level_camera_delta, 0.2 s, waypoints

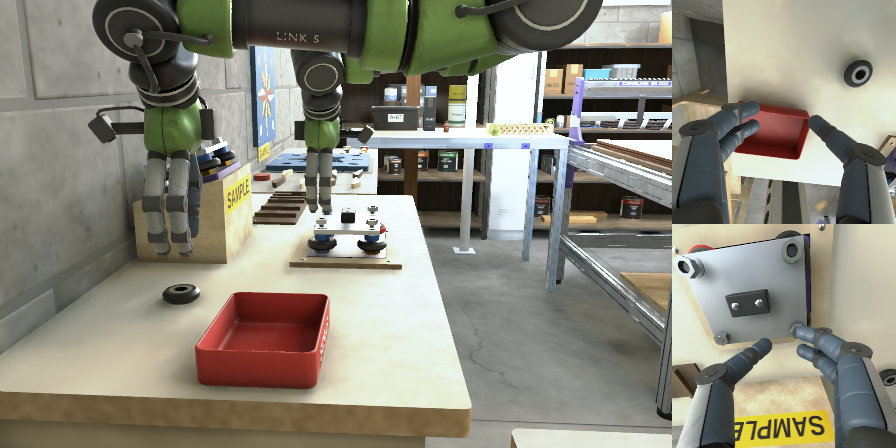R -24 196 960, -2 100 -1, -10 -1 -99, 26, tips 0 -22 145, 12 21 147, -12 21 147. L -168 160 609, 0 100 0, 0 0 100, 54, tips 0 36 145, 12 -35 146, -12 -35 146. Base. Camera 291, 0 24 97, 100 0 0

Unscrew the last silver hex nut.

R501498513497567508501t500500500i500500500m500500500 L501500500500500500501t500500500i500500500m500500500 B500500500
